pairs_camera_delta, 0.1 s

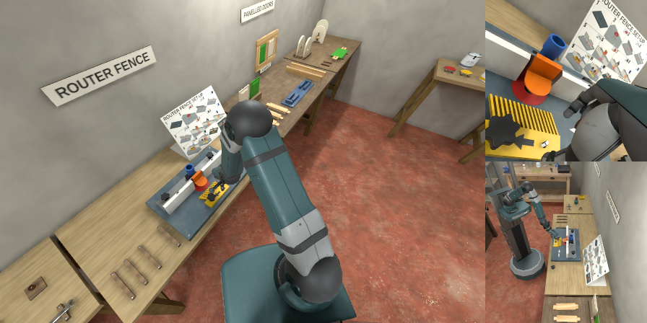R -116 108 945, -2 63 78, -48 -69 55, 38, tips 15 10 124, 15 83 125, 6 43 74. Base. Camera 925, 0 -62 -78

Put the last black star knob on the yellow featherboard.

position x=+35 y=-32 z=+32 rotation rx=+0.1 ry=+3.8 rz=+3.9 grip=+1 thumb thumb_x=+0 thumb_y=+0 thumb_z=+0 index index_x=+0 index_y=+0 index_z=+0 middle middle_x=+0 middle_y=+0 middle_z=+0 | base forward=+0 left=+0 turn_left=+0.0
